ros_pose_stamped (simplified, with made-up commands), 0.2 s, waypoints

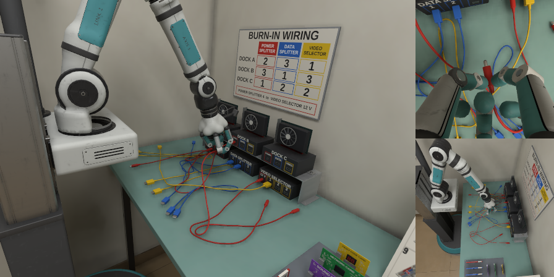R 480 -75 942, 30 -6 -95, -86 -44 -25, 20, tips 0 -6 141, 19 3 141, 16 22 108, 12 -17 93, -25 -9 109. Base. Camera -43 -704 1305, 56 75 -36, 81 -58 6
pose: {position: {x: 0.4797, y: -0.0751, z: 0.9423}, orientation: {x: -0.836, y: 0.526, z: -0.146, w: 0.055}}
gripper: {position: 0.0199}
thumb: {thumb_x: 0.0000, thumb_y: -0.0058, thumb_z: 0.1408}
index: {index_x: 0.0185, index_y: 0.0030, index_z: 0.1413}
middle: {middle_x: 0.0158, middle_y: 0.0222, middle_z: 0.1084}
ring: {ring_x: 0.0118, ring_y: -0.0171, ring_z: 0.0931}
little: {little_x: -0.0252, little_y: -0.0088, little_z: 0.1085}
base: {forward: 0.0000, left: 0.0000, turn_left: 0.000}

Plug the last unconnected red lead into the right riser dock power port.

pose: {position: {x: 0.4794, y: -0.0004, z: 0.9407}, orientation: {x: -0.841, y: 0.516, z: -0.152, w: 0.062}}
gripper: {position: 0.0183}
thumb: {thumb_x: 0.0000, thumb_y: 0.0040, thumb_z: 0.1334}
index: {index_x: 0.0013, index_y: -0.0038, index_z: 0.1334}
middle: {middle_x: 0.0157, middle_y: 0.0221, middle_z: 0.1082}
ring: {ring_x: 0.0118, ring_y: -0.0167, ring_z: 0.0936}
little: {little_x: -0.0255, little_y: -0.0082, little_z: 0.1090}
base: {forward: 0.0009, left: -0.0002, turn_left: 0.000}
